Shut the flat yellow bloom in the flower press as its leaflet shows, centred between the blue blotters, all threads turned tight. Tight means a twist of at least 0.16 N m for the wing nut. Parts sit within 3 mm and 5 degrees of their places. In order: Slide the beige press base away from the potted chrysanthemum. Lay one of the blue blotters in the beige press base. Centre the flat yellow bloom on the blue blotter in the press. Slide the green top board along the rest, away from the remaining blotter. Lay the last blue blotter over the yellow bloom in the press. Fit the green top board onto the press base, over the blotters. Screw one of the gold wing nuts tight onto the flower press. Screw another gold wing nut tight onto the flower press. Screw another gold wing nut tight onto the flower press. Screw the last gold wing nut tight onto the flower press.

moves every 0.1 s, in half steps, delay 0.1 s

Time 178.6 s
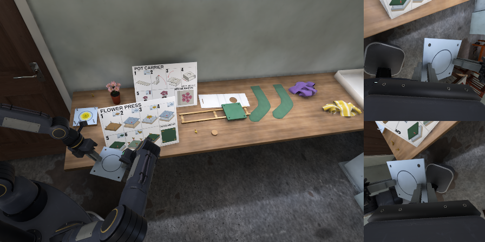C552 R453730362452587512584549478014e473651282 L423730369547587489585452479013e330637364

B498510492
B499511492
B499511492
B499510492
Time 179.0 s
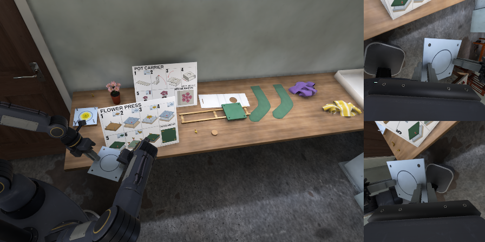C552 R450730362453587513584549476014e468651282 L421730370547587488584452477013e328637367

B499510492
B499510492
B499510492
B499510492
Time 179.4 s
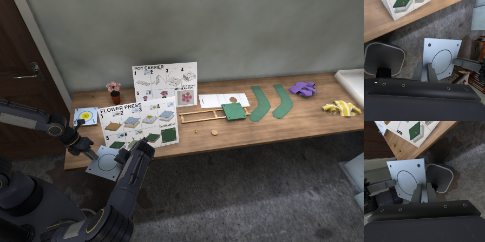C552 R448730362453587514583549474014e464651282 L419730371546587486584452475013e326637370

B499510493
B499509493
B499508494
B499508494
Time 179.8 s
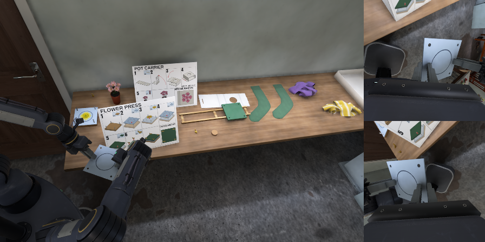C552 R445730362453587515583549472014e460651282 L416730372546587485583451473013e324637373

B499508495
B500506495
B500505496
B500505496
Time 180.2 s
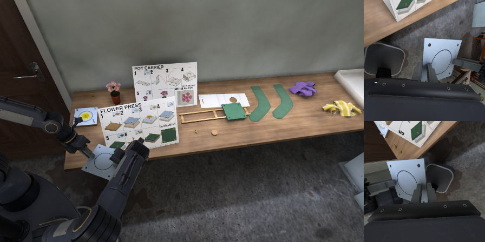C552 R444730362454587516582549471014e457651282 L415730372546587485583451472013e322637375

B499504497
B499503498
hold
hold
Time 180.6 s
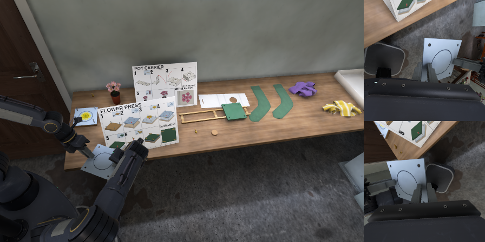C552 R443730362454587516582549470014e455651282 L414730373546587484583452471013e321637376

B500501499
B500502498
B500503497
B500505497
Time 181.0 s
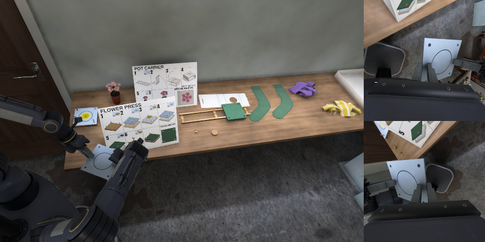C552 R443730362454587516582549470014e454651282 L414730373546587484582452471013e321637376

B499507496
B499508494
B499508493
B499509493
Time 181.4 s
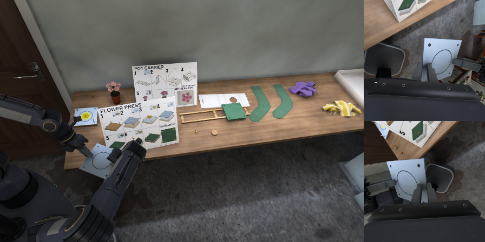C552 R441730363454587517581549469014e452651282 L412730374546587483582452470013e320637378

B499510493
B499510492
B499510492
B499510493
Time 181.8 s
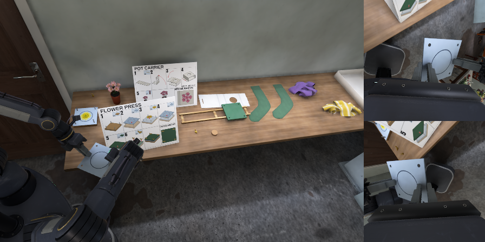C552 R439730363454587518581549467014e448651282 L410730375545587482581451468013e318637381

B499510493
B499509493
B500508494
B500506495
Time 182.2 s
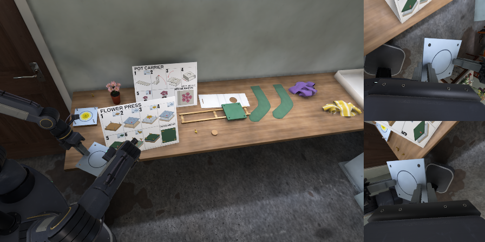C552 R436730364455587519580549465014e444651282 L408730376545587481581451466013e316637385

B499505495
B499504496
B500503498
hold
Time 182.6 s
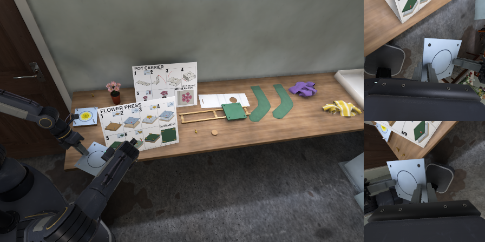C552 R435730364455587520579549464014e441651282 L407730376545587481580452465013e315637386

hold
B500501499
B499503498
B499504497
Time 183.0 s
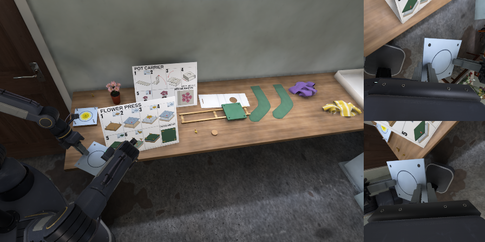C552 R435730364455587520579549464014e441651282 L407730376544588481580452465013e315637387

B500504497
B500505496
B499506495
B499507495
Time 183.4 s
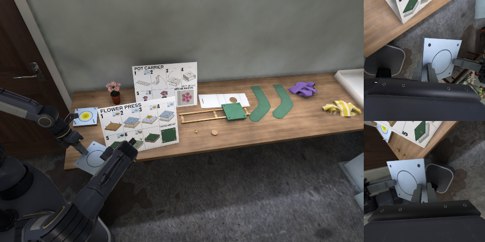C552 R434731364455587520579549463014e439651282 L406730377544587480580452464013e314637388

B499508495
B499508494
B499509493
B499509493
